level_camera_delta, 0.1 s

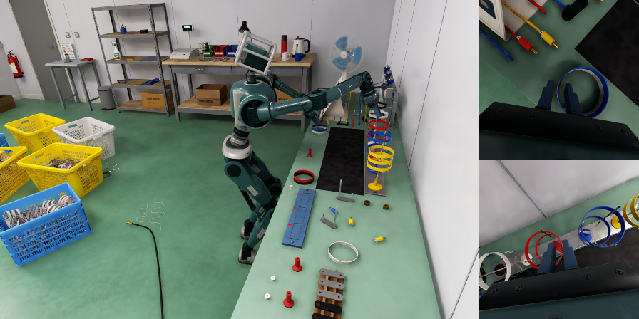R 691 612 1555, 43 87 -24, -50 0 -87, 15. L 491 852 2074, 49 87 9, 18 0 -98, 22. Base. Camera 887, -3 47 88, 100 6 0

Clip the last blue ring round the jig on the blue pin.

R500500500 L501505500 B500500500
